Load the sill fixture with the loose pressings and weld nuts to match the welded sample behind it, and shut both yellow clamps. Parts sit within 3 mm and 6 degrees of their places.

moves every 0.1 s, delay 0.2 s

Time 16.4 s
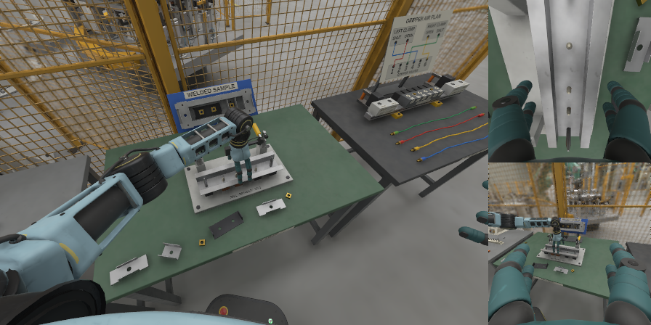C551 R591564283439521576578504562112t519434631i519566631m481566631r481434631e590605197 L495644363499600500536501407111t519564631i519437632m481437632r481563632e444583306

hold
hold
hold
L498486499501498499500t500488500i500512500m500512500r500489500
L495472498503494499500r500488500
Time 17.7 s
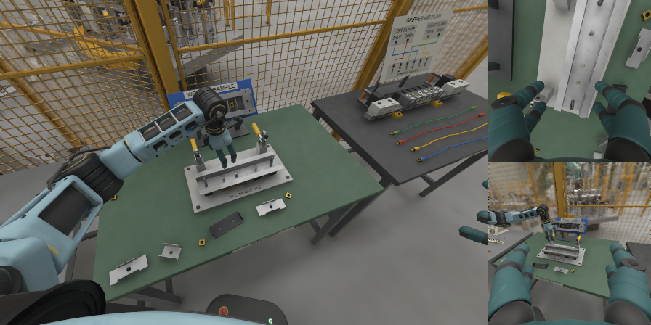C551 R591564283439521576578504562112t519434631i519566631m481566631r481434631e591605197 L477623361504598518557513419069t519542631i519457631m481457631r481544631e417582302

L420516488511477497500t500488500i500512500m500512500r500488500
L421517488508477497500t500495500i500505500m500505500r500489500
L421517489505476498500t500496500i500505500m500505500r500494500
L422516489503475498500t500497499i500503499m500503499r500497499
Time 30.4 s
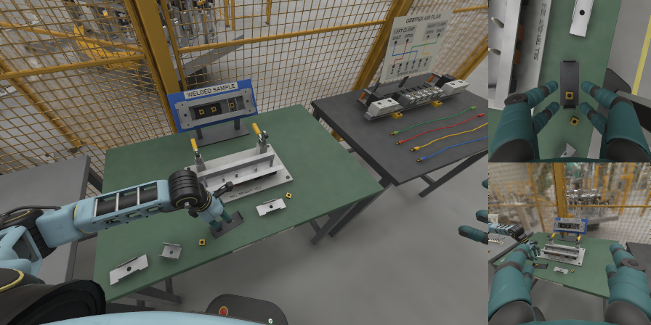C551 R591564284439521576578504562112t519434631i519566631m481566631r481434631e591605197 L480645315527595516551500414032t519524631i519476631m481476631r481524631e395590278

hold
B500500506
B500500517
B500500531
B500500542
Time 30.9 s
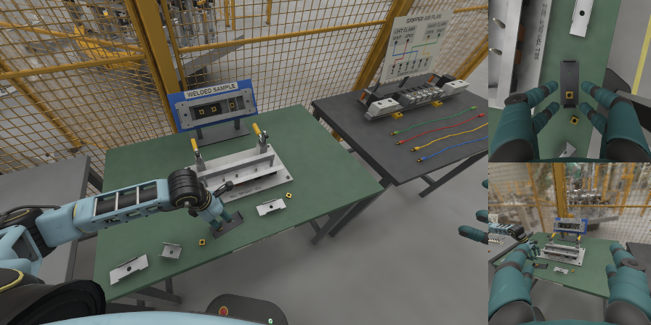C551 R591564284439521576578504562112t519434631i519566631m481566631r481434631e591605197 L480645315527595515552500414032t519524631i519476631m481476631r481524631e395590278

B500500553
B501500562
B501500569
B501501574
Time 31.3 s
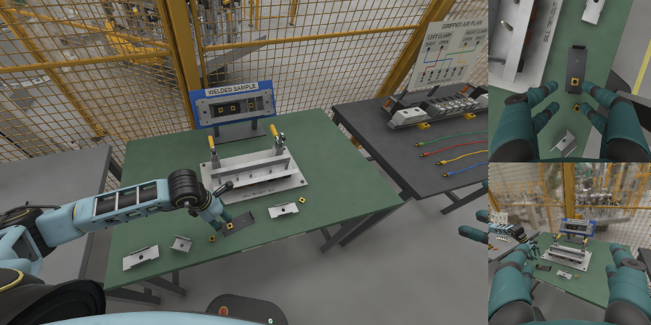C551 R591564284439521576578504562112t519434631i519566631m481566631r481434631e591605200 L480645315527595515552499414032t519524631i519476631m481476631r481524631e393590276

B500501578
B500500579
B500500578
B501500575
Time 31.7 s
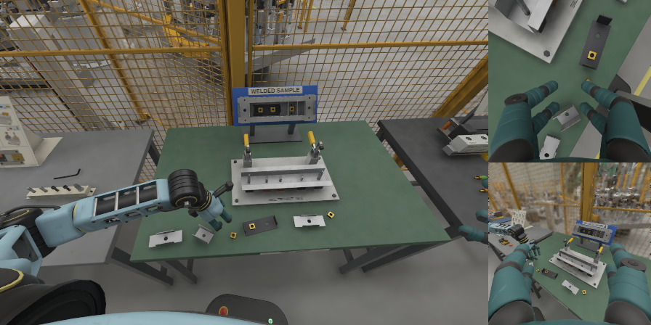C551 R591564284439521576578504562112t519434631i519566631m481566631r481434631e591604197 L480645315527595515552499414032t519524631i519476631m481476631r481524631e395590278

B501500570
B500500562
B500501552
B500501542
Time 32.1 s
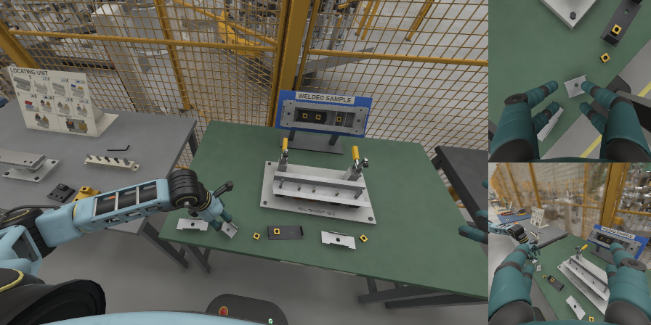C551 R591564284439521576578504562112t519434631i519566631m481566631r481434631e591605199 L480645315527595515551499414032t519524631i519476631m481476631r481524631e394590276

B500500530
B500500518
hold
hold
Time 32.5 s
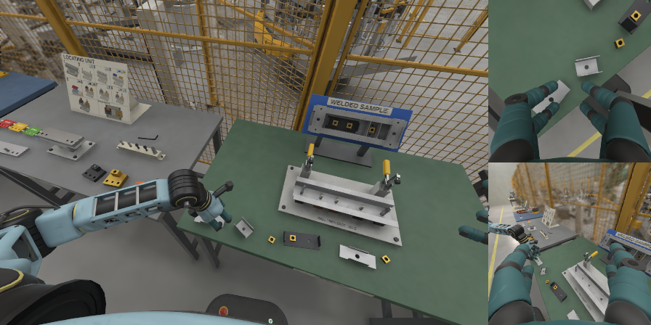C551 R591564284439521576578503562112t519434631i519566631m481566631r481434631e592605197 L481645315527595515551499414032t519524631i519476631m481476631r481524631e395590278

hold
hold
hold
R503511499494501501500t500509500i500491500m500491500r500509500 L489498503501502502500
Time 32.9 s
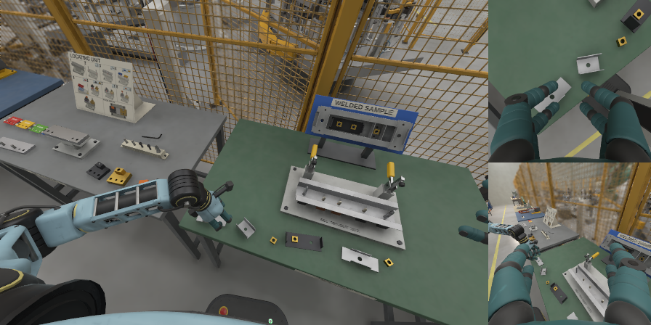C551 R591564284439521576578504562112t519434631i519566631m481566631r481434631e591605197 L480645315527595515552499414032t519524631i519476631m481476631r481524631e395590278

R507524500487503503500t500512500i500488500m500488500r500512500 L477497507503503505500
R511540500477507505500t500511500 L461495512506506509500
R514550500470510506500t500511499i500490499m500490499r500510499 L449494516509507513500
R516556500465513506500t500511500i500489500m500489500r500511500 L439493517511509516500
R517558500463515506500t500511500i500489500m500489500r500511500 L433492517511510517500
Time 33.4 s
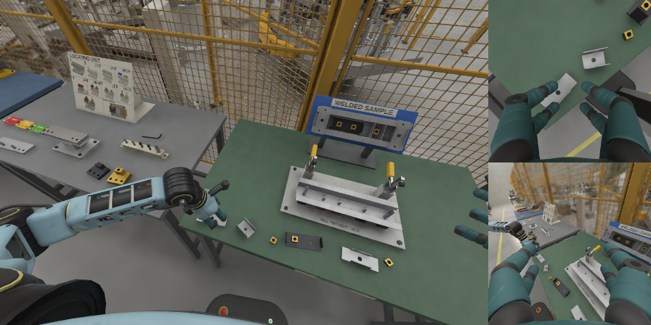C551 R593570284440527575580513559095t519445631i519556632m481556632r481444632e591603195 L475644317523596517549504413032t519524631i519476631m481476631r481524631e392587277

R517558500462518506500t500512500i500488500m500488500r500512500 L430492514510511518500
R517557501463520505500t500512500i500489500m500489500r500511500e517474486 L428490511508512518500
R516556501464523503500t500512500i500489500m500489500r500511500 L428489507505513517500
R516554501465525502500t500512500i500488500m500488500r500512500 L427488503503513515500
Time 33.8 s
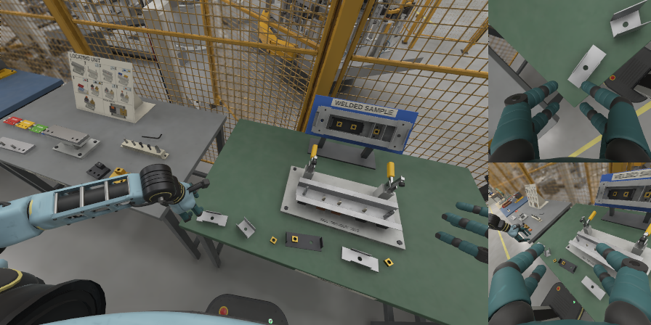C551 R599591285449554567585541532067t519460631i519543631m481543631r481457631e595596188 L452642323507596528535524409032t519524631i519476631m481476631r481524631e381573271

R515553501466527501500t500511500i500488500m500488500r500512500 L427486499500513514500
R515553501467528500500t500505500i500489500m500489500r500511500 L427485495498513513500
R515553501469530498500t500504500i500495500m500495500r500505500 L428483491497513513500
R516554501471531496500t500503499i500497499m500497499r500503499 L429482487497513513500
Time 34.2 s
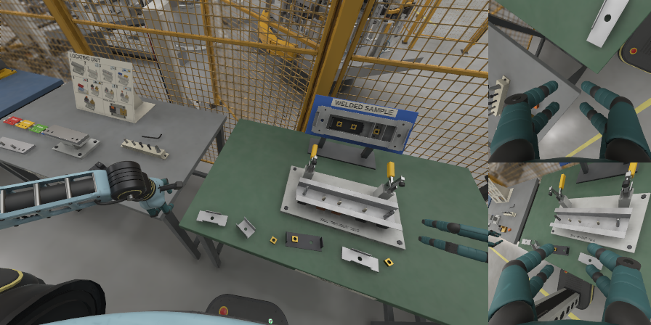C551 R604609285462576553587549491040t519474631i519530631m481530631r481470631e601588187 L429638325496595531517531407032t519524631i519476631m481476631r481524631e375556262

R516555502473533494500t500509498i500490497m500490497r500510497 L431480482497513513500
R516556502474534493500t500501500i500498500m500498500r500502500 L433480479497513514500
R516558503476535492500 L437480477498512514500
R517559503477535490500t500496501 L443484477499510514500
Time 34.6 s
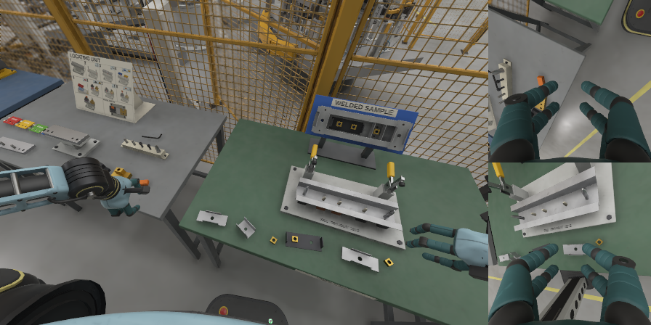C551 R610627285480591535578537449027t519479630i519522630m481522630r481478630e609583192 L406632321487595529499529404032t519524631i519476631m481476631r481524631e375537252

R517560503480534489500 L455492480500508512500
R517559502483532488500 L468500484500506509500
R515551501488525489500 L481504489500504506500
R512540501492517491500
